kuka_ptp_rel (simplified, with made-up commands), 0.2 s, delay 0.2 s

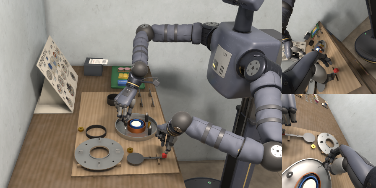R joints 85 27 -101 101 56 -48 46, 538 14 965, 1 1 -100, 74 67 2, 6, tips 15 38 124, 24 59 125, 6 59 125, -10 42 56, -22 41 51. L joints 26 58 -35 116 90 -71 -63, 413 203 936, 17 -3 -98, 14 99 -1, 28, tips 15 -25 125, 24 -68 125, 6 -67 125, -10 -40 66, -21 -39 59. Torso joints 756. Base. Camera 798 1145 1732, -24 -84 -48, -97 24 5

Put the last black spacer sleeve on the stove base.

R: PTP_REL {A1 -0.66, A2 -0.12, A3 -0.08, A4 -0.24, A5 -1.07, A6 0.20, A7 0.36}
R: GRIP(0.0)
L: PTP_REL {A1 -0.04, A2 0.05, A3 0.04, A4 -0.09, A5 0.10, A6 0.02, A7 -0.14}
L: GRIP(27.2)
